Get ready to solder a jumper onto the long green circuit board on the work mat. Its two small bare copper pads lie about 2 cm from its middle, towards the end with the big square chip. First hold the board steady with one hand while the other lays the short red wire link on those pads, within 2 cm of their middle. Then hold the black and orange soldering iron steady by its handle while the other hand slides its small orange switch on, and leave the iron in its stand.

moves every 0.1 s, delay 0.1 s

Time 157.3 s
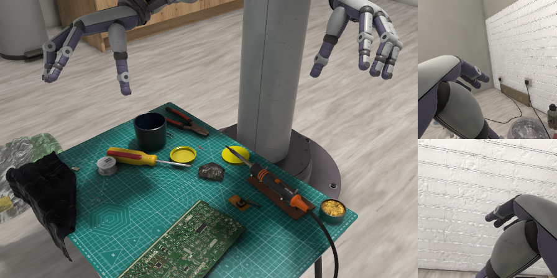C537 R454586402487578438415459466106t516488636i528615637m506616638r482616634 L558577396468572439460548578106t517512636i528385637m506384638r482384634

hold
Rm500498500
Rm500480500r501490502
Rm500458495r504459498
Rm500436476r506431479
Rm500442461r505432459
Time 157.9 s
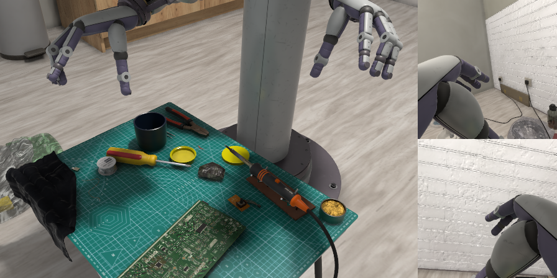C537 R454586402487578438415459466095t516488636i528615637m505585636r485589635 L558577396468572439460548578106t517512636i528385637m506384638r482384634

Rr503459464
Rr501483474
Rm500496494r500495488
Rr500497492
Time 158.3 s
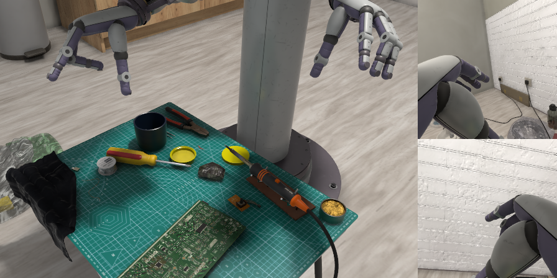C537 R454586402487578438415459466072t517488636i528615637m506537600r489533594 L558577396468572439460548578106t517512636i528385637m505384638r482384634

Lm500501500
Lm500519500r501510502
Lm500542495r504541499
Lm500564476r506569479
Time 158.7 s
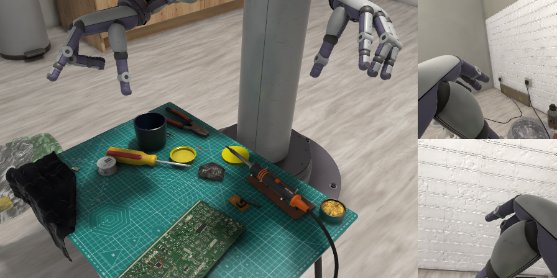C537 R454586402487578438415459466071t517488636i528615637m505536598r489531588 L558577396468572439460548578105t517512636i528385637m505396638r483390635

Li500501500m500559461r505568459
Lr503541463
hold
Lr500505490
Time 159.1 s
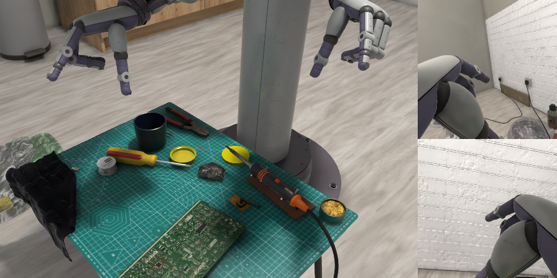C537 R454586402487578438415459466071t517488636i528615637m506536598r489531588 L558577396468572439460548578072t517512636i528386637m505462602r489465598

Ri500499500 Lr500504492
R501501502500498501500t500506501i499494501 L499502500500501499500
R503504504501495501500t500511501i499488501 L498504500500503498500
R505507507501492502500t500512501i499486501 L496507499499506497500
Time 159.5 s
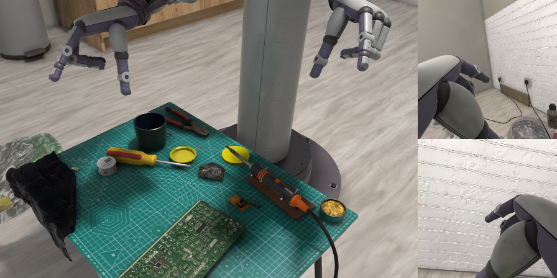C537 R454587402488578438416459464066t517491636i528611638m505536598r489531588 L558578396468573439462549578071t517512636i528386637m506463599r489469589

R507509510502489504500t500512500i499489500 L495510499499508495500r500500499
R509512512503486505500t500510498i499490496 L494512499499510494500
R509513513503485505500t500510493i499490490 L493513499499512493500
R510514515503483505500t500511485i499488481 L493515499500512492500
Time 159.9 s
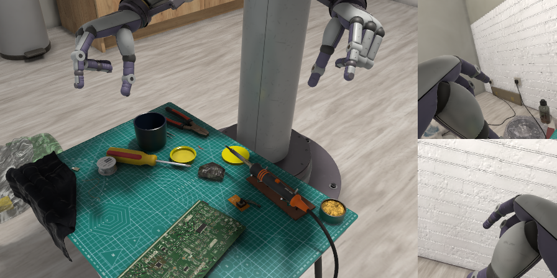C537 R458591407494580440427456449042t517507636i527595637m506536598r489531588 L556583396466574442476552582071t517512636i528386637m506463599r489470588

R511514515503482506500t500513482i499488480 L492515498499512492500
R511514514502483506500t500511485i499489485 L492514498499512493500
R510514514502483505500t500510490i499490493 L492515499500513493500
R510514515503483505500t500509494i499491498 L492515499500513493500
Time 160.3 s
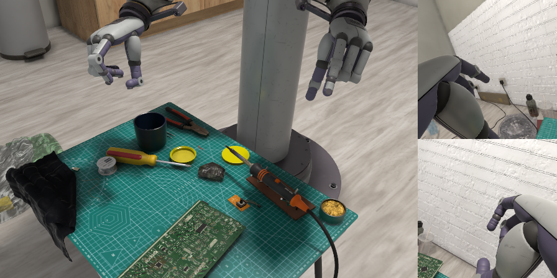C537 R463597413502582443446453430019t517522617i526580615m506536598r489531588 L552589396465578448498555583071t517512636i528386637m506463599r489470588

R510514514503483505500t500511497i499489500 L492514498499512493500
R511514514503482505500t500502499i500497499 L492514498499512493500
R510513514503482505500t501507498i500493496m500499496r500499496 L492515499499513492500
R510513515503482505500t500501500i500498500m500500501r500500501 L492515499499513493500
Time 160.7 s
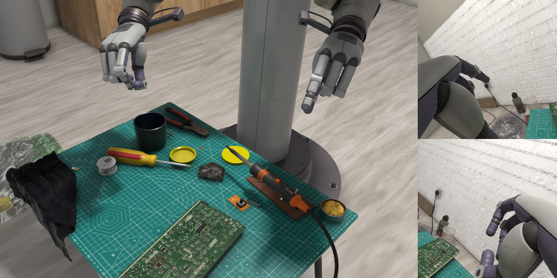C537 R468604419510585448470453417006t517531613i525570614m506536598r489531588 L548596395465581453520555581071t517512636i528386637m506463599r489470588

R511514515503482506500t500502500r500500501 L492515498500512493500
R511514515503482506500t500498500i500501501m500501502 L492515498500512492500
R510514514504482505500t500506498i499494497m500499497r500499497 L492515499499513492500
R510515514504483505500t500502500i500500501m500501500r500501500 L492514499499512493500
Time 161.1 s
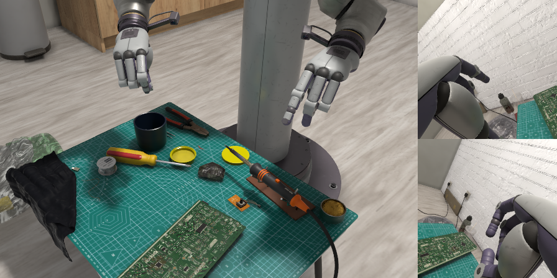C537 R474609426515588455496455411003t517533612i525568613m505536598r489530588 L545603394467585458541553574071t517512636i528386637m506463599r489470588

R511515514503483505500t500503499i500498499m500500499r500500499 L492514498500512493500
R511514515503482506500t500498501i500503502m500501502r500501502 L492515499500513492500
R511513514504482506500 L492515499499513492500
R511514514504483505500 L491515498499512493500
